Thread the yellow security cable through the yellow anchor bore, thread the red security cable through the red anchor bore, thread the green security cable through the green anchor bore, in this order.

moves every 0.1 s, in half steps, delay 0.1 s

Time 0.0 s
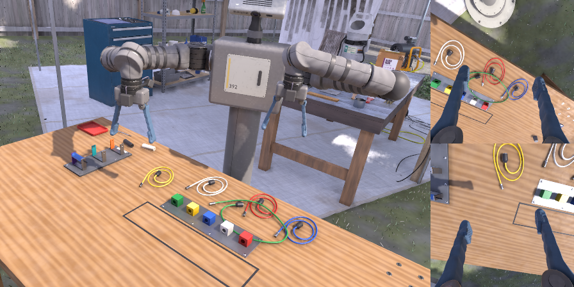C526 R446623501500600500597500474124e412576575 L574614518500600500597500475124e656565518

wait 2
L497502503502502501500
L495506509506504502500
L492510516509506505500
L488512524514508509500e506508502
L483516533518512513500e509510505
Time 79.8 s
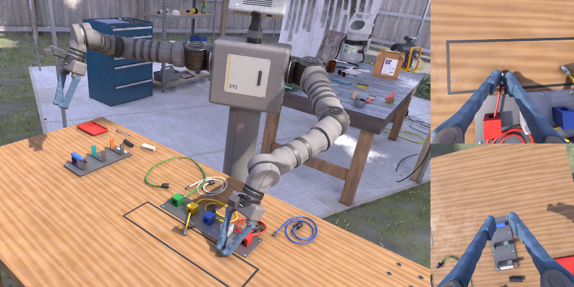C526 R374613534473591468423500564026e398577635 L523674430465589470434500575008e605596504

L460506464497494500500
L472504477
L487502487
hold
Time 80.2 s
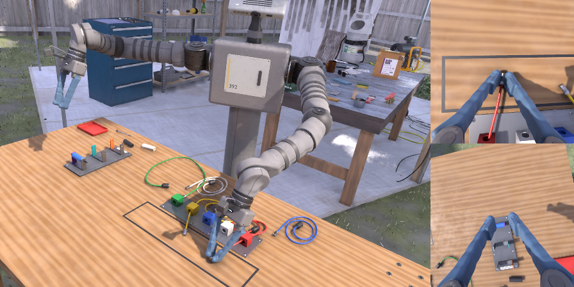C526 R374613534473591468423500564026e398577635 L517675425466588468432500573008e596598505

hold
hold
hold
hold
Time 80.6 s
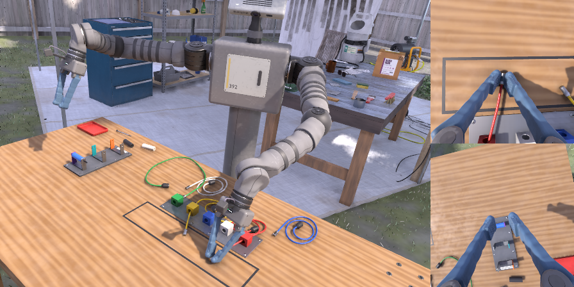C526 R374613534473591468423500564026e398577635 L517674425466588468432500573008e596598505

hold
hold
hold
L498500499502500501518
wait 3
L503500500
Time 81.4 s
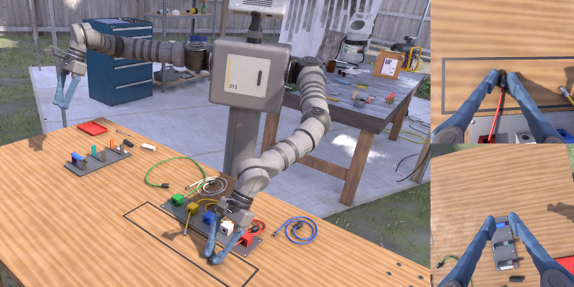C526 R374613534473591468423500564026e398577635 L517674425465588468432499573026e595598505

L503482503
L506456505
L506426521e550448487
L506412539497500500488
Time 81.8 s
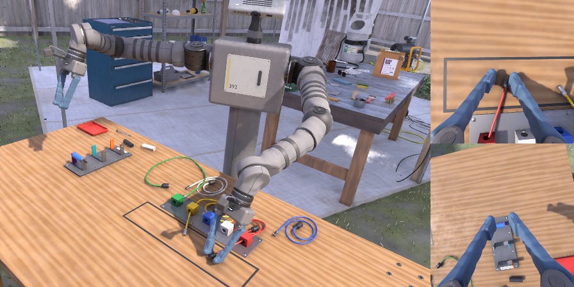C526 R374613534473591468423500564026e398577635 L518670426465588468432500573026e599594504

L498424568493498505500
L490450596492498509500
L483476618491498511500
L478492630490498512500
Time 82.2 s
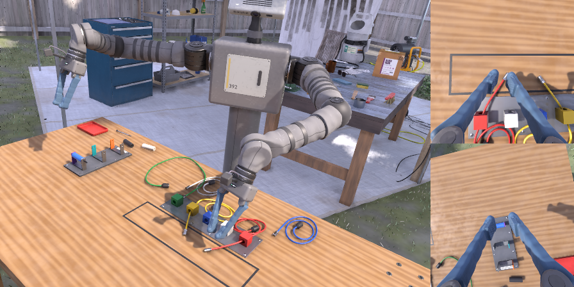C526 R374613534473591468423500564026e398577635 L517658438463585464431501572014e614586503

L474500634490498512500
L473502633491498514500
L474502632490500512500
L475504630490500512500
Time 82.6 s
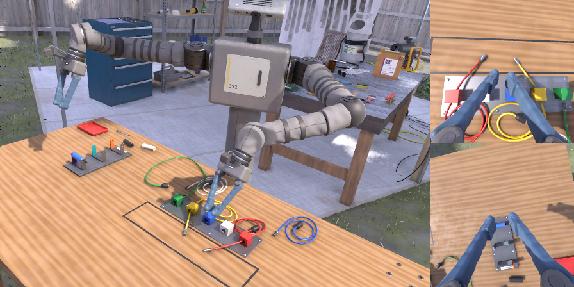C526 R374613534473591468423500564026e398577635 L513657460457580457430501571014e621587504

L475504630488498514500
L475502630488498514500
L475500630488498514500
L474502629487498513500
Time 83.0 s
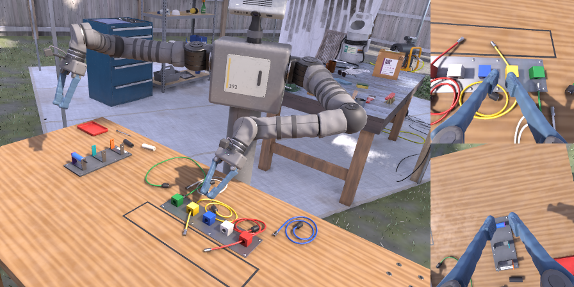C526 R374613534473591468423500564026e398577635 L510658483452573452429500571014e622594505

L473512623488498511500
L472526615488498511500
L476542582492498509500
L481552544
